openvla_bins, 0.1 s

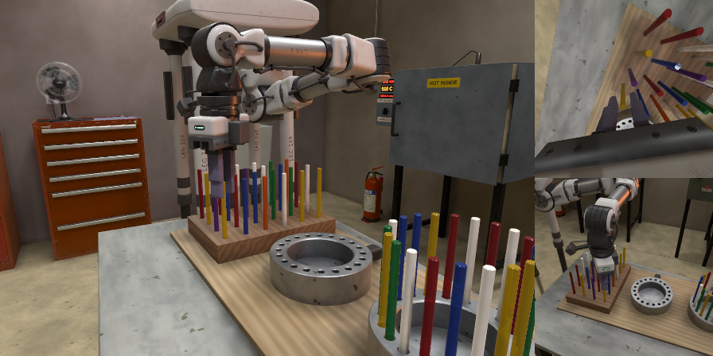R -74 17 600, 1 97 24, 43 -22 87, 22. Base. Camera 289, -2 -97 -23

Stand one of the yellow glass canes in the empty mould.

128 128 128 128 128 128 0 128 128 128
